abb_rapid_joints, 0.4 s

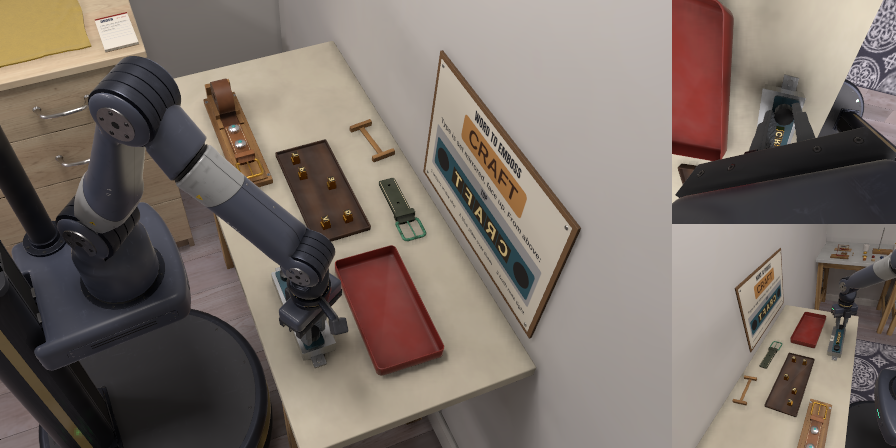R joints 48 32 98 0 51 -163, 336 -301 56, 0 0 -100, -91 -43 0, 26. Torso joints 414. Base. Camera 116 -862 1117, 27 56 -78, 90 -44 0
MoveAbsJ [47.5,31.7,97.5,0.0,50.5,-162.7], vmax, fine, tool0;
g_MoveTo 26.1;
Set_torso [414.3];
Set_base [0.0,0.0,0.0];

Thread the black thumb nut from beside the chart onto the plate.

MoveAbsJ [47.6,31.7,98.0,0.0,50.0,-162.8], vmax, fine, tool0;
g_MoveTo 16.1;
Set_base [-0.1,0.0,0.0];
